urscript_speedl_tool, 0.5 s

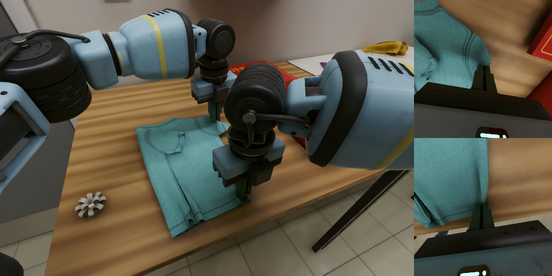R 74 330 220, 5 100 1, 91 -5 41, 3. L 23 315 449, 4 100 2, 91 -5 41, 3. Base. Head 17 41. Camera 351, 0 66 75, 100 0 0

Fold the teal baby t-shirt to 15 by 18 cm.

speedl(in_tool([0.000, -0.015, -0.016, -0.14, 0.00, 0.00]), a=5) # right
rq_move(254) # right
speedl(in_tool([0.000, -0.049, -0.051, -0.11, 0.00, -0.01]), a=5) # left
rq_move(254) # left
set_base([0.000, 0.000, 0.000])
set_head([0.00, 0.00])
